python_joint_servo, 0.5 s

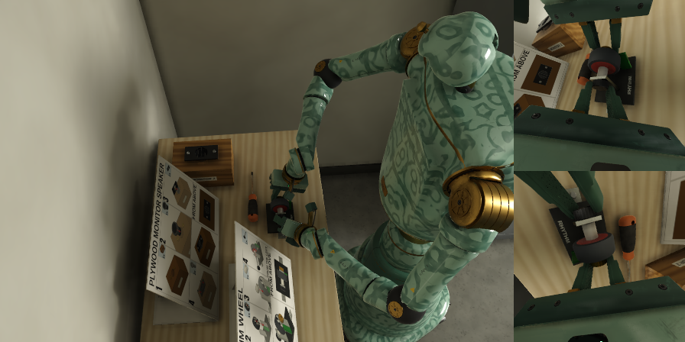R joints 54 28 -91 95 57 -82 12, 434 -108 59, 33 1 -94, 94 0 33, 25. L joints 24 23 -62 87 42 -25 129, 432 -20 62, 47 -70 -54, -76 0 -65, 26. Torso joints 448. Base. Camera 477 757 1415, 1 -59 -81, -100 4 -5
right.servo_j([0.935, 0.496, -1.583, 1.667, 0.997, -1.437, 0.207])
right.gripper.move(0.025)
left.servo_j([0.425, 0.402, -1.086, 1.514, 0.741, -0.433, 2.248])
left.gripper.move(0.026)
torso.move(0.448)
base.move(0.000, 0.000, 0.000)

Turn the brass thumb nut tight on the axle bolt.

right.servo_j([0.995, 0.436, -1.543, 1.487, 1.384, -1.490, -0.003])
right.gripper.move(0.000)
left.servo_j([0.428, 0.402, -1.087, 1.512, 0.745, -0.434, 2.248])
left.gripper.move(0.000)
